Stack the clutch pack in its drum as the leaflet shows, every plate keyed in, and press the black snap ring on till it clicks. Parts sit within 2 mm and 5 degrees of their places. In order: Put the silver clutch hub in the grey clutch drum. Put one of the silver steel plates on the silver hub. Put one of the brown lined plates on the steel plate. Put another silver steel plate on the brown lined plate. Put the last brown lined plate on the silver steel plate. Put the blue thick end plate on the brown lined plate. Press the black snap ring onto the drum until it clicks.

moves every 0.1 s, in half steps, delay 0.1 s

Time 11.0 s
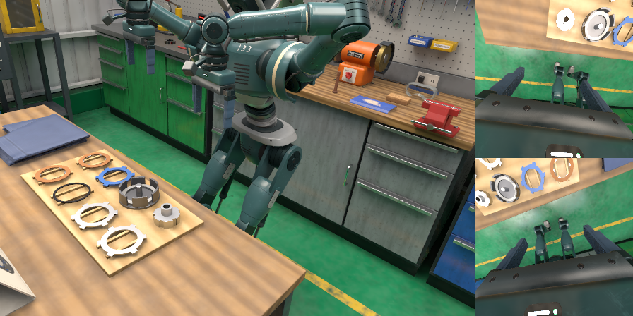C529 R431578525500600500434500575110e409535595 L490589461499600500433499574110e565524465

hold
B500500503
B502501512
B503502523
B505504535
B506505546
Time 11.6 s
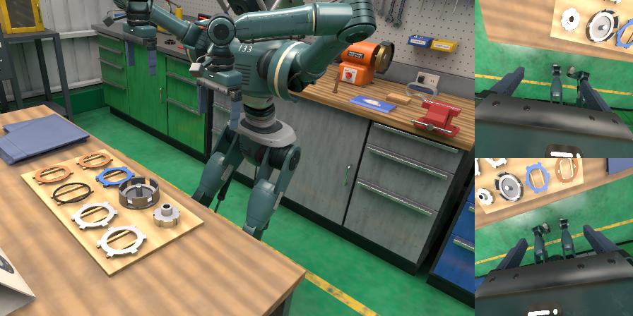C529 R433578520500600500430500572110e408535591 L495589458499600500430499571110e568524466

B508506556
B508506563
B509507570
B510507575
B510508578
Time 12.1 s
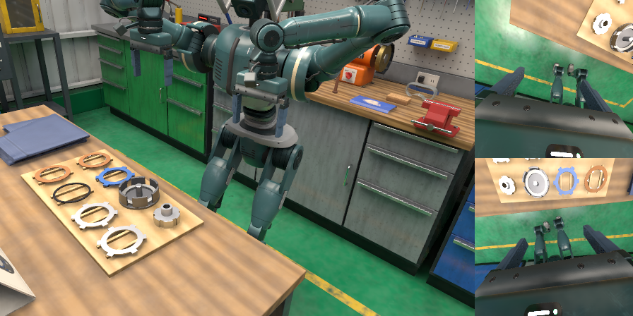C529 R447578496500600500416500554110e407535561 L522588450499600500415499553110e590524473

B510508579
B510508579
B510508577
B509507572
B509507566
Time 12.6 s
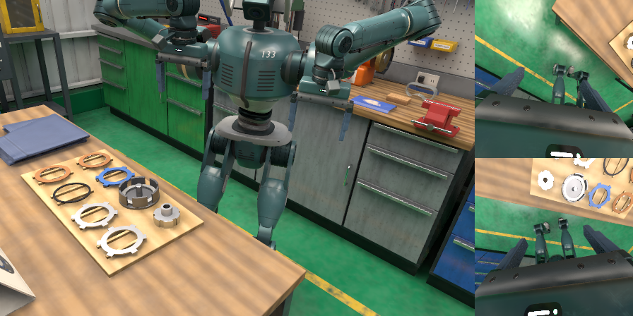C529 R473578471500600500404500527110e415535521 L558589448499600500404499527110e616524490

B508506559
B507505550
B505503540
B504503529
B502502517
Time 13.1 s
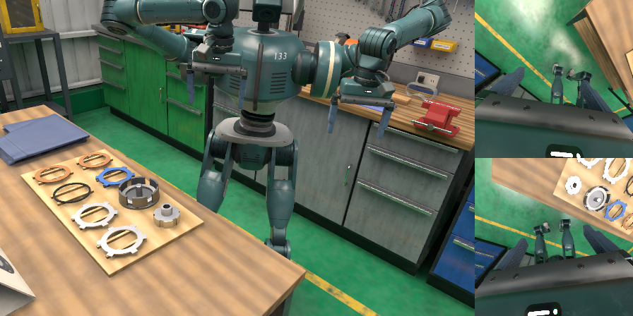C529 R493578459500600500400500509110e428535495 L580589452499600500400499508110e631524506

hold
hold
hold
hold
hold
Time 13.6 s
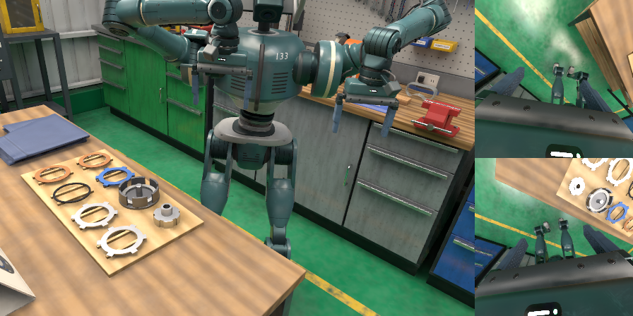C529 R495578458500600500400500507110e430535492 L582588453499600500400499506110e633524508

R487520494500514500460
R470544488500530500460
R456570480500546500460
R447584473500558500460
R441592472500562500460
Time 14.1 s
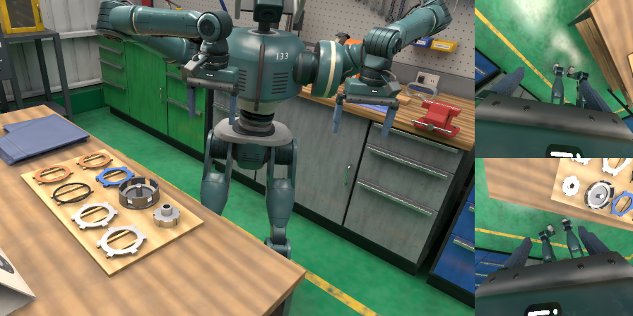C529 R488589454500600500405500532087e426539493 L583588453499600500400499506110e633524509

R441594474500564500465e466534511
R445596475500564500500e470532511
R447596475498564499500e473536507
R449598476498564499500e476540504
R452600479500562500500e484540500
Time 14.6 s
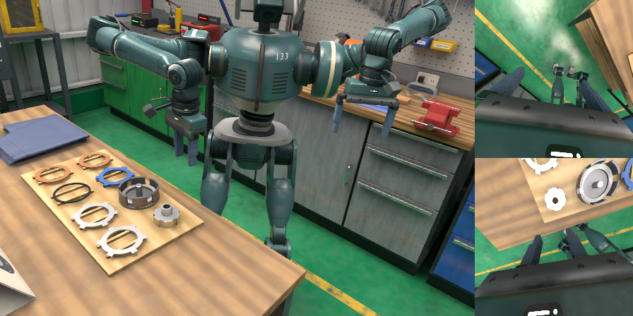C529 R473614447500600500440500580047e417549495 L583588453499600500400499506110e633524509

R456602480500562500500e488540497
R462600481500560500500
R473582486498542499500
R484560491498522499500
R493530496
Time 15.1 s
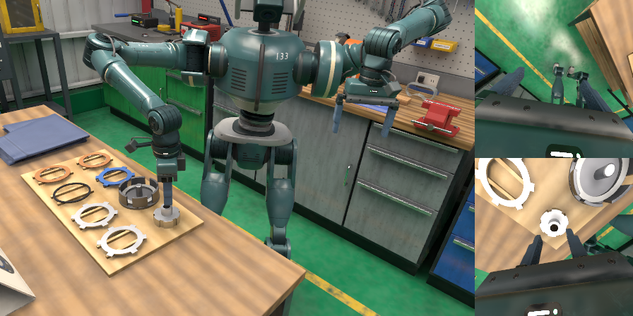C529 R464639443500600500483500599047e414560494 L583589453499600500400499506110e633524509

R496510499
hold
hold
R501518502
R501536504
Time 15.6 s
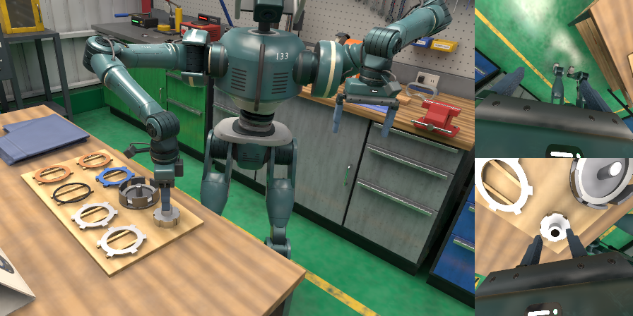C529 R463642442500600500485500599047e414562493 L583588453499600500400499506110e633524508

R499538504
R498528499
R500516500
hold
hold
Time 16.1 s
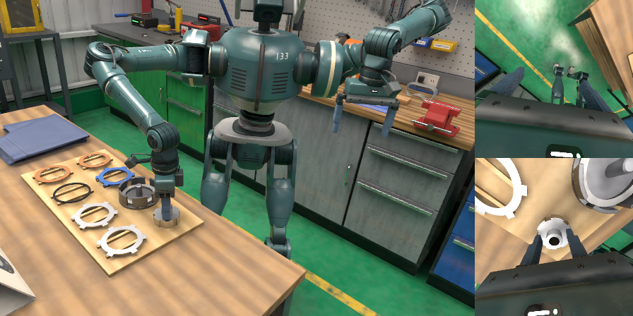C529 R463649443500600500485500599047e415565492 L583589453499600500400499506110e633524509

R500498500500500500474
hold
R500500500
hold
hold
hold
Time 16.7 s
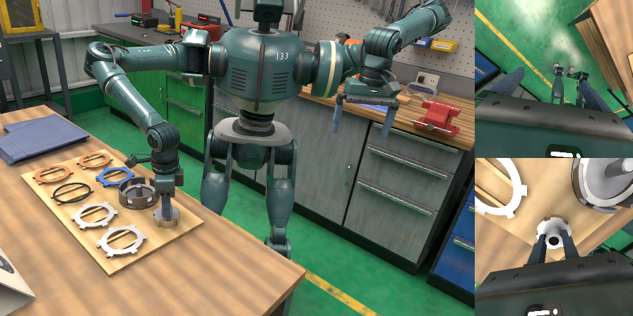C529 R463649443500600500485500599030e415565492 L583588453499600500400499506110e633524509

R500498500
R500480500
R497456503
R484434514e480462528
R466428532e465464546
R445450551
R431480564
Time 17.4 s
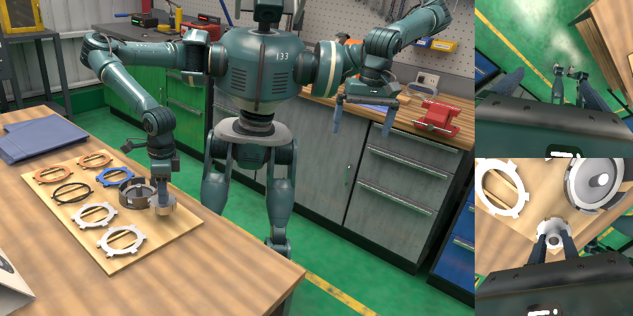C529 R459638447500600500485500599030e410559498 L583588453499600500400499506110e633524508

R425498571
R430498566
R444496553
R461498537
R480498519501500502500
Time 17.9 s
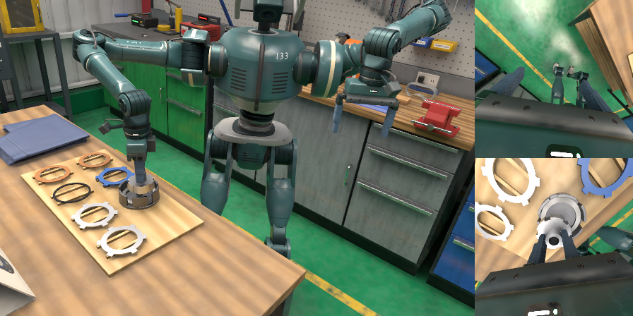C529 R441636463501600499485501599030e396563520 L582588453499600500400499506110e633524508

hold
hold
hold
R501500502
R503506505
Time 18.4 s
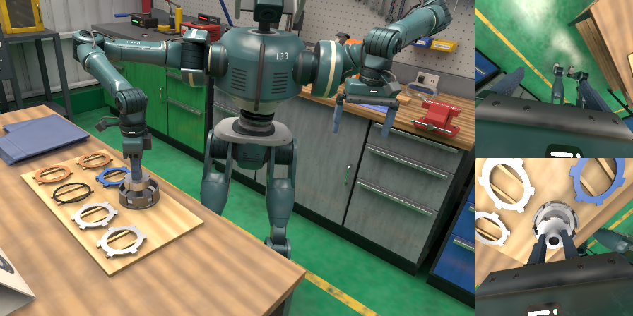C529 R439636466500600500485500599030e395564523 L583589453499600500400499506110e633524508

R503514505
R501518502
R500528500
R500534500
R500530500
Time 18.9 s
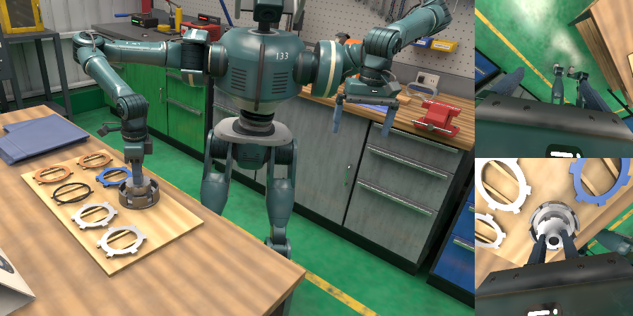C529 R439641466500600500485500599030e395565522 L583589453499600500400499506110e633524508

R500522500
R500512500
hold
hold
R500500500500500500513
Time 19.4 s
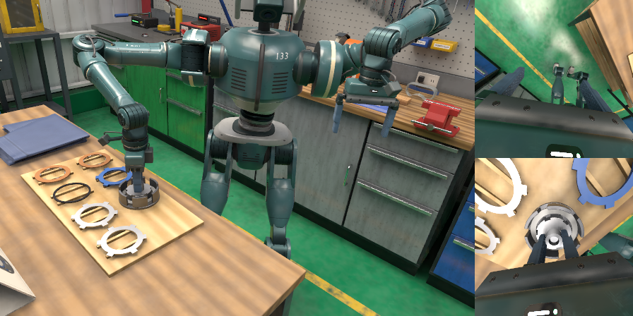C529 R439647466500600500485500599030e395567521 L583588453499600500400499506110e633524508

hold
hold
hold
R500490500
R500468500
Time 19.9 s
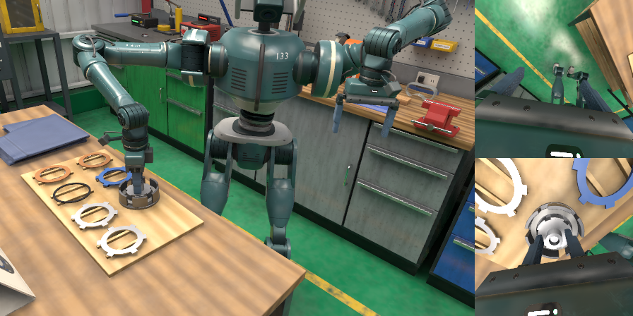C529 R439647466500600500485500599043e395567521 L583589453499600500400499506110e633524508

R487458486500498500500
R461468460500494500500
R442486439500492500500
R436506431500490500500
R436522431500488500500
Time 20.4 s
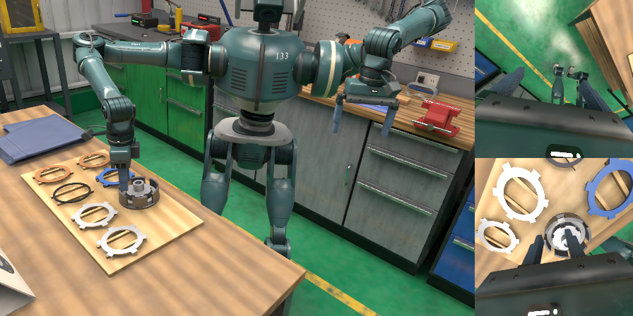C529 R431640457500600500481500598043e395565521 L583589453499600500400499506110e633524508

R435534433500488500500e520502456
R443536441500490500500e519506460
R457528453498494501500e514512471
R474518472e510510480
R489508489e505504491
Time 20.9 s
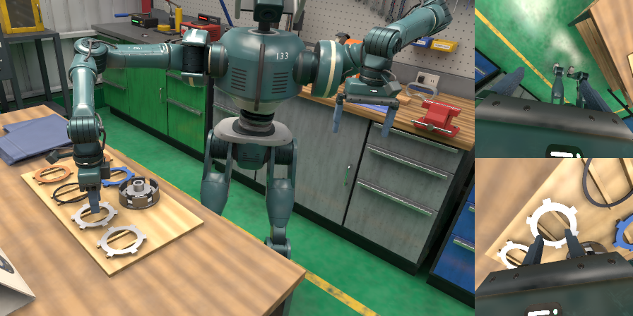C529 R416648442500600500473500596043e400567511 L583588453499600500400499506110e633524508

Re501502498
R500500500
hold
R499510502
R498524506
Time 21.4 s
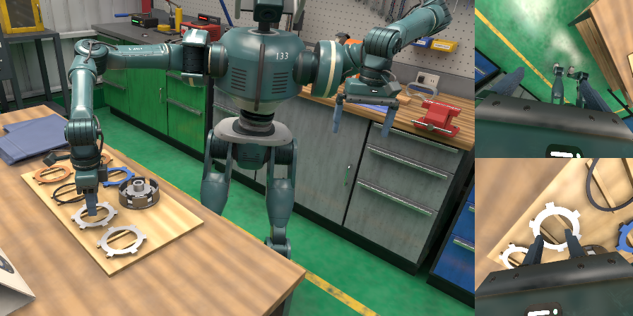C529 R416648441500600500473500596043e401568510 L583588453499600500400499506110e633524508

R498532508
R498528506
R499518502
R500508500
hold
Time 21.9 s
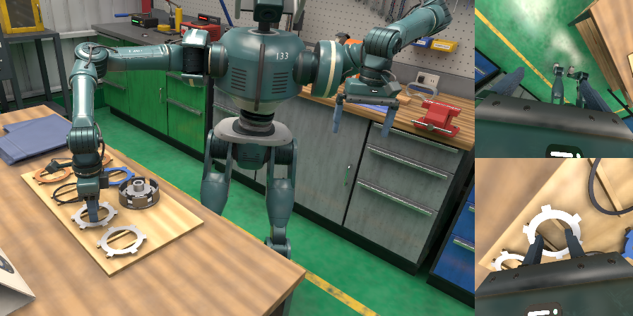C529 R415654442500600500473500596043e401570509 L583588453499600500400499506110e633524508

hold
R500500500
hold
hold
hold
R500500500500500500510
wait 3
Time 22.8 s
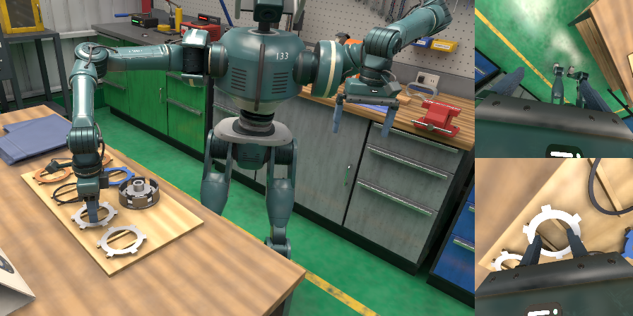C529 R415654442500600500473500596050e401570509 L583589453499600500400499506110e633524508

hold
R500484500
R499464502
R513442512
R531432531
R550450551
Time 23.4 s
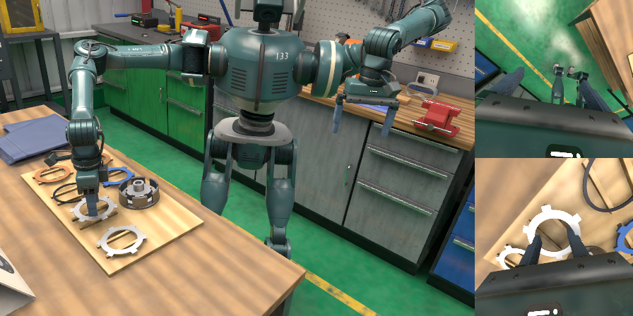C529 R416647443500600500473500596051e399568512 L583589453499600500400499506110e633524508

R565480565
R573498574
R573502574
R560502560
R544500543e498496508
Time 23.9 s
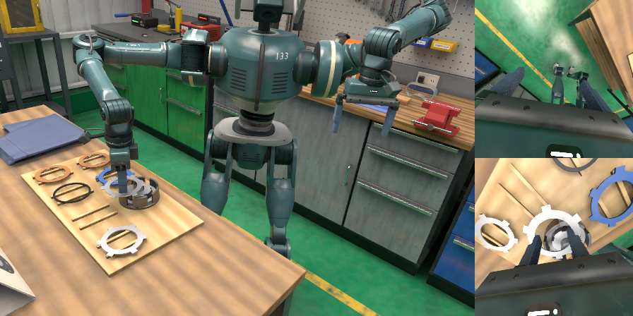C529 R433641460499600499473500596051e395566521 L583589453499600500400499506110e633524508

R524500525
R510500509
hold
hold
R500512500
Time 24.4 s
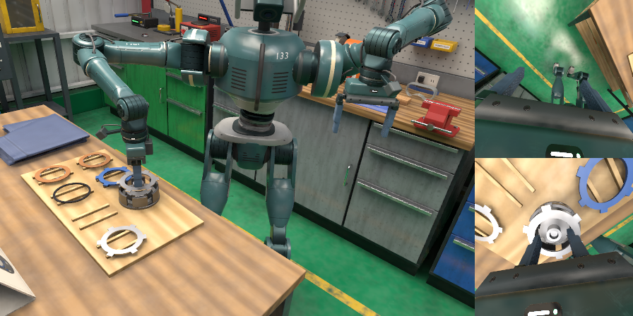C529 R439641466500600499473500596051e395566523 L583589453499600500400499506110e633524508

R500524500
R500526500
R500520500
R500516500
R500514500
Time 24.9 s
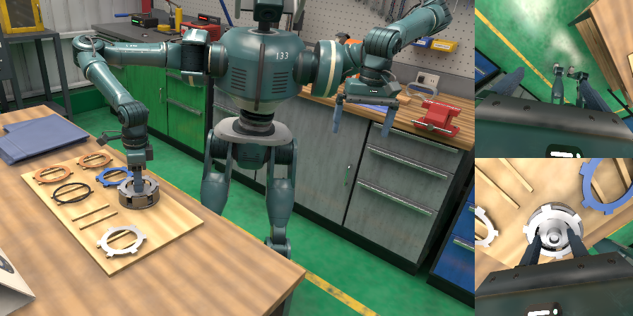C529 R439646466500600500473500596051e395567521 L583589453499600500400499506110e633524508

R500508500
hold
hold
R500500500500500500490
R500500500500500500490
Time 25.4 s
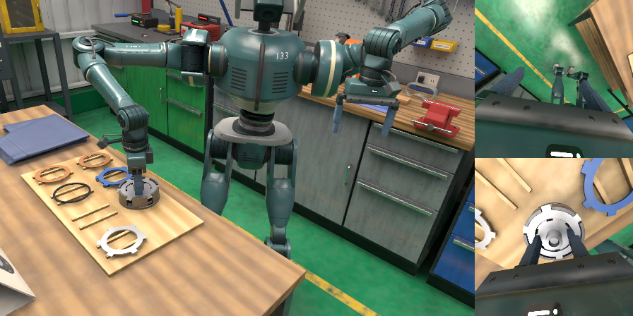C529 R439648466500600500473500596051e395568521 L583588453499600500400499506110e633524508

R500500500500500500490
hold
R500496500500500500503
R500478500
R497458503
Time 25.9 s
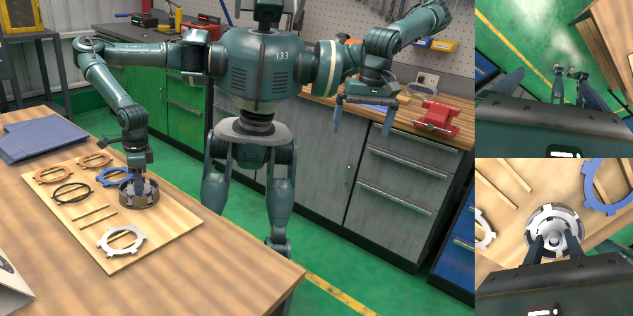C529 R439647466500600500473500596042e395568521 L583589453499600500400499506110e633524508

R475456524
R450466547
R434482561
R428496567
R425500569
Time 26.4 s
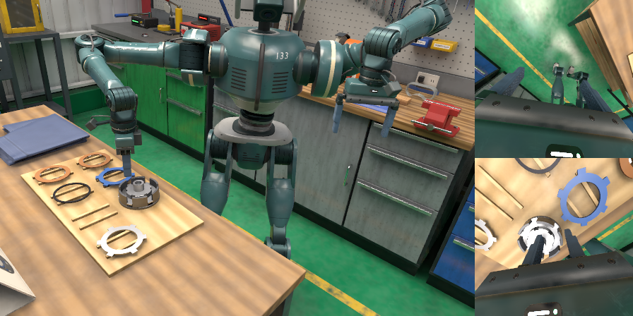C529 R428639476500600499473501596042e391569537 L583588453499600500400499506110e633524508

R425500571
R425502571e513544605
R425506571502498501500
R427512569
R428520567
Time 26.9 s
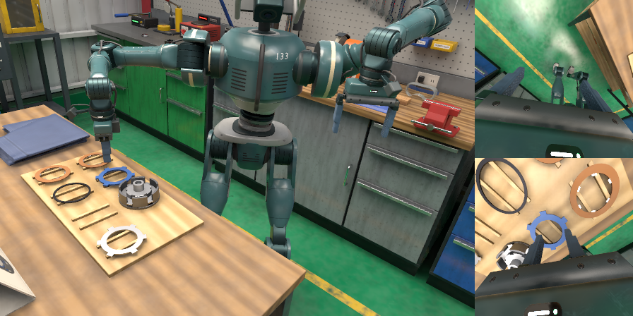C529 R408640495501600499472501596042e392580566 L583589453499600500400499506110e633524508

R430532566e531524570
R434538561e529522560
R448536548
R463526536
R481514518
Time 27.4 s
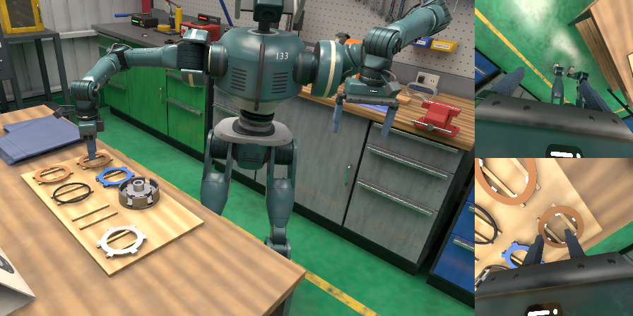C529 R392648510501600500472500596042e399586583 L583589453499600500400499506110e633524508

R493504504
hold
hold
R507512504
R514524510500502500500
R510526509
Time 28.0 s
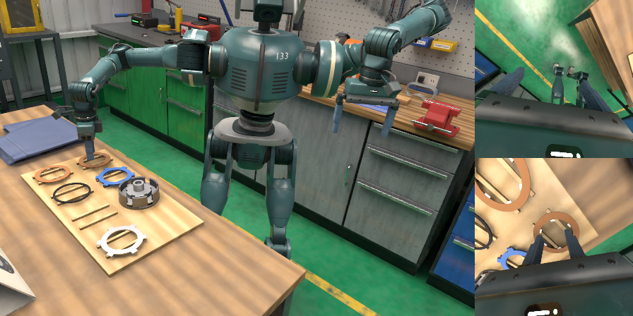C529 R391650512500600500472500596042e400586585 L583588453499600500400499506110e633524508

R503520503
R501512498e500504500
Re502508501
R500502500
hold
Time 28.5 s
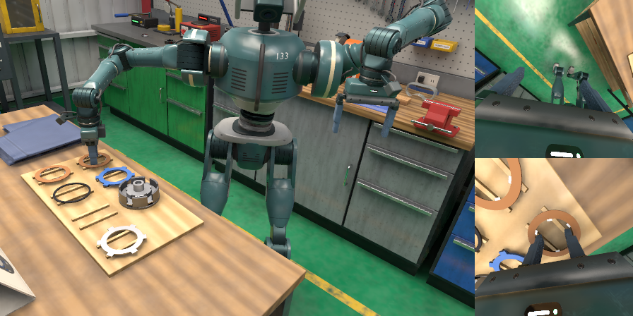C529 R392654513500600500473500596042e400586586 L583588453499600500400499506110e633524508

R500502500500500500511
hold
hold
hold
R500498500
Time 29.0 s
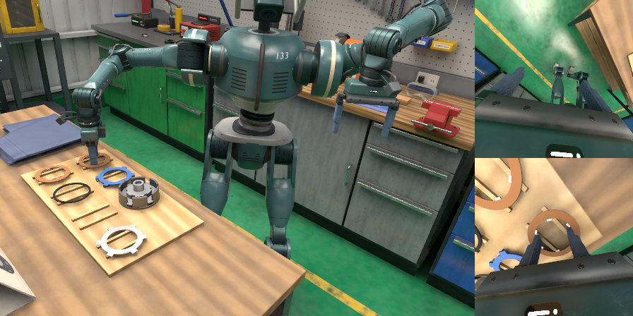C529 R392654513500600500473500596051e400586586 L583589453499600500400499506110e633524508

R502478499
R511456491
R536450466
R560460440e471492447
R573472422e463488424
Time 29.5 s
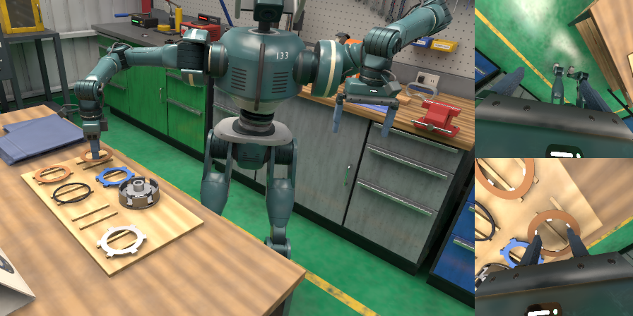C529 R397646508500600500473500596051e399585584 L583588453499600500400499506110e633524508

R578478420
R580482420
R582488421
R582492421
R580496420
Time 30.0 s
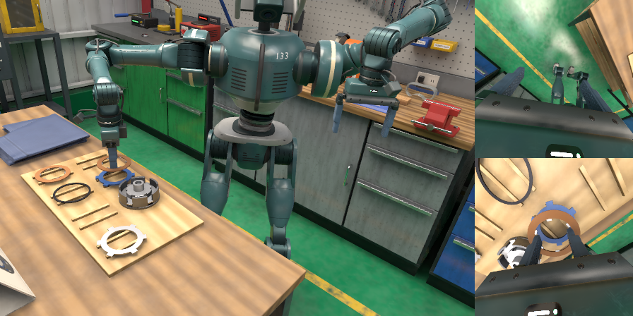C529 R418641487500600500473500596051e390577558 L583588453499600500400499506110e633524508

R580498420
R577500422e519458379
R563502436e522466402
R546500452
R525500476
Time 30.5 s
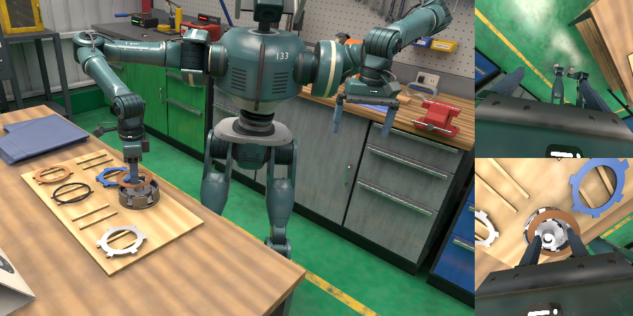C529 R437641468499600501473499596051e393566527 L583588453499600500400499506110e633524508

hold
hold
hold
hold
hold
R498512499
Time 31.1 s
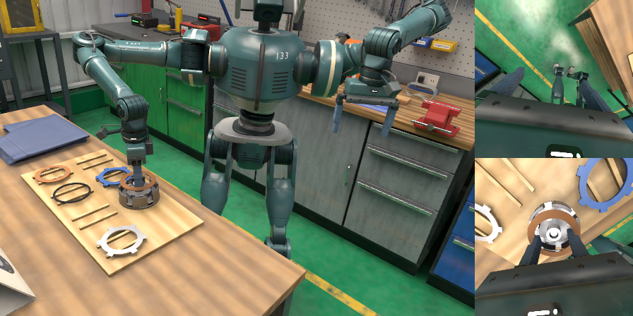C529 R439641466500600500473500596051e395565522 L583589453499600500400499506110e633524508

R498524499
R500528500500502500500
R500522500
R500516500
R500512500
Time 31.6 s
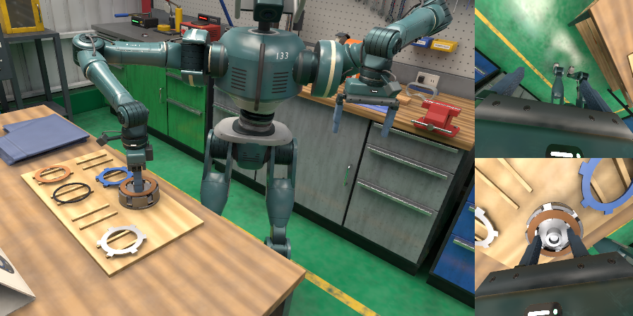C529 R439646466500600500473500596051e395566521 L583589453499600500400499506110e633524508

R500508500
hold
hold
hold
R500500500500500500490
hold
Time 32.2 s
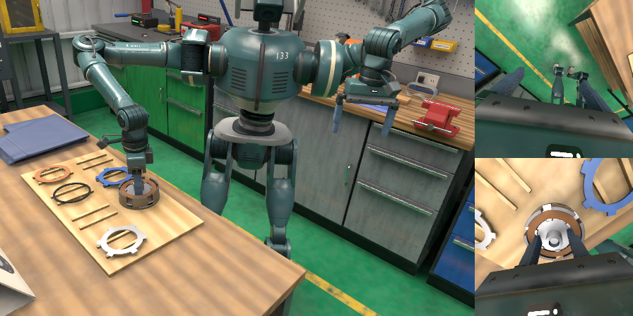C529 R439648466500600500473500596051e395567521 L583589453499600500400499506110e633524508

hold
hold
R500486500
R500464500
R501454482
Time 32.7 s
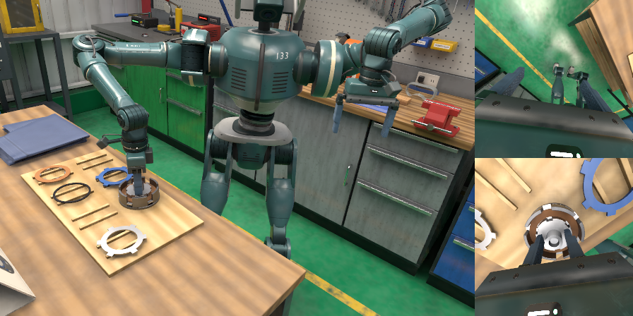C529 R439647466500600500473500596041e395566521 L583589453499600500400499506110e633524508

R501462444
R503478414e529478438
R502492401500498500500e542480422
R501502397
R501514397
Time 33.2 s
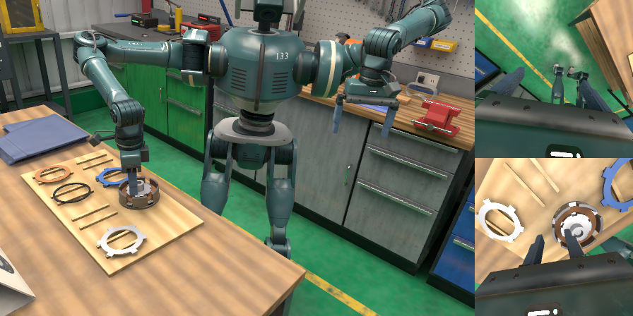C529 R439639451500600500473500596041e401562510 L583589453499600500400499506110e633524508

R503526397
R502536401
R502538416
R501534436
R501522459
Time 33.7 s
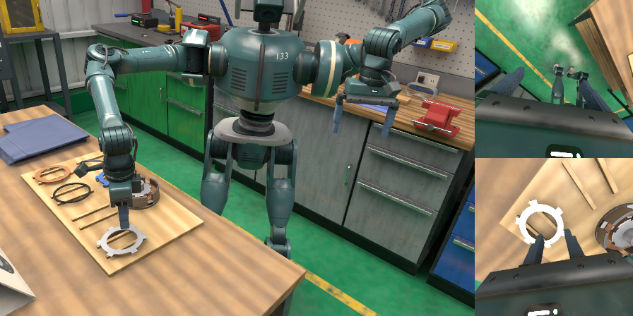C529 R440646425500600501473499596041e416567491 L583589453499600500400499506110e633524509

R498510483
hold
hold
R500502500
R498508499
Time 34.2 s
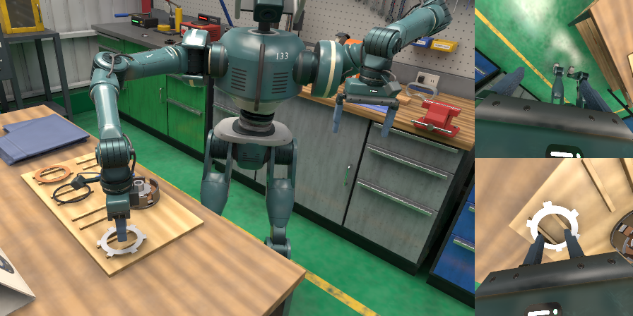C529 R440649419500600500473500596041e420570487 L583588453499600500400499506110e633524508

R496522501
R494528500
R496526501
R500516500
hold
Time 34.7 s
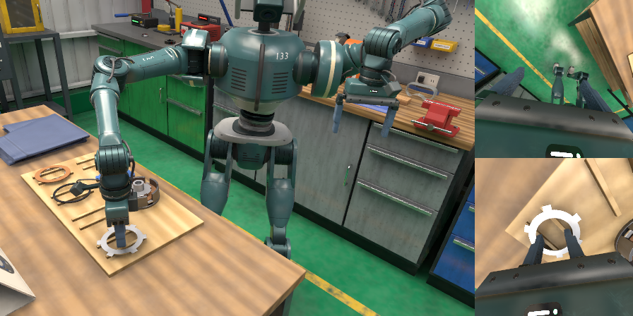C529 R439654419500600500473500596041e420573487 L583589453499600500400499506110e633524508

R500502500
hold
hold
R500502500500500500512
hold
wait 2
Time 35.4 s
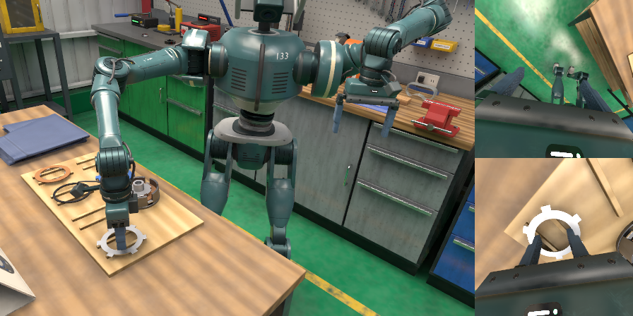C529 R439654419500600500473500596051e421573487 L583589453499600500400499506110e633524508

R499490502
R499468502
R501444513
R500430539e464450534
R500442568
